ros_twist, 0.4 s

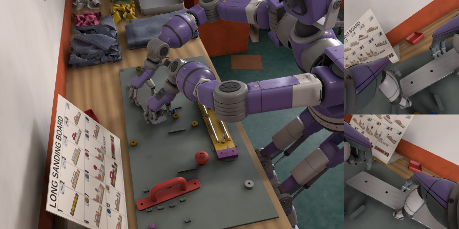R 603 -234 27, -6 23 -97, 97 25 0, 52, tips 15 13 124, 21 80 125, 3 80 125, -13 81 121. L 569 -98 49, 0 0 -100, -97 -25 0, 48, tips 15 -4 124, 15 -90 125, 6 -44 71, -10 -41 64. Base. Camera 632 785 915, -9 -71 -70, -98 19 -7

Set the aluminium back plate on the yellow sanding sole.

right_twist: {linear: {x: 0.000, y: 0.000, z: 0.000}, angular: {x: 0.00, y: 0.00, z: 0.00}}
right_gripper: {position: 0.037}
right_thumb: {thumb_x: 0.000, thumb_y: 0.000, thumb_z: 0.000}
right_index: {index_x: 0.000, index_y: 0.000, index_z: 0.000}
right_middle: {middle_x: 0.000, middle_y: 0.000, middle_z: 0.000}
right_ring: {ring_x: 0.000, ring_y: 0.000, ring_z: 0.000}
left_twist: {linear: {x: 0.000, y: 0.000, z: 0.000}, angular: {x: 0.00, y: 0.00, z: 0.00}}
left_gripper: {position: 0.049}
left_thumb: {thumb_x: 0.000, thumb_y: -0.002, thumb_z: 0.001}
left_index: {index_x: 0.001, index_y: 0.002, index_z: -0.001}
left_middle: {middle_x: 0.000, middle_y: 0.000, middle_z: 0.000}
left_ring: {ring_x: 0.000, ring_y: 0.000, ring_z: 0.000}
cmd_vel: {linear: {x: 0.000, y: 0.000}, angular: {z: 0.000}}
